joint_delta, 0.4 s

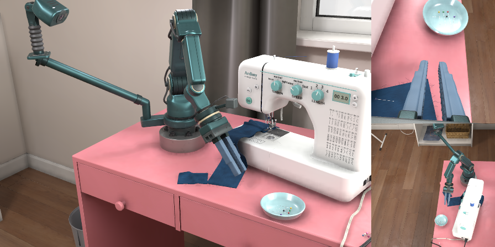R joints -1 22 123 87 22 59, 323 88 60, 51 37 -77, 66 -75 7, 16. Camera 1266 -214 587, -91 16 -37, 19 98 -3

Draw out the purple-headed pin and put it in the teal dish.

R548537579570506392500
